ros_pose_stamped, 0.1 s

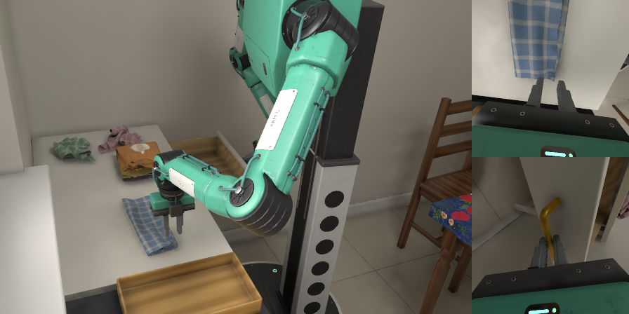R 28 -414 701, 77 -22 -59, 62 10 78, 12. L 391 158 838, -1 0 -100, -99 -15 1, 25. Base. Camera 506 1152 1633, -24 -84 -49, -97 23 7
right_pose: {position: {x: 0.0280, y: -0.4137, z: 0.7013}, orientation: {x: 0.633, y: 0.629, z: 0.219, w: 0.395}}
right_gripper: {position: 0.0117}
left_pose: {position: {x: 0.3907, y: 0.1577, z: 0.8382}, orientation: {x: 0.758, y: -0.652, z: -0.005, w: 0.005}}
left_gripper: {position: 0.0251}
base: {forward: 0.0000, left: 0.0000, turn_left: 0.000}

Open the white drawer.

right_pose: {position: {x: 0.0149, y: -0.4124, z: 0.7027}, orientation: {x: 0.636, y: 0.629, z: 0.220, w: 0.389}}
right_gripper: {position: 0.0000}
left_pose: {position: {x: 0.3903, y: 0.1581, z: 0.8384}, orientation: {x: 0.758, y: -0.652, z: -0.004, w: 0.005}}
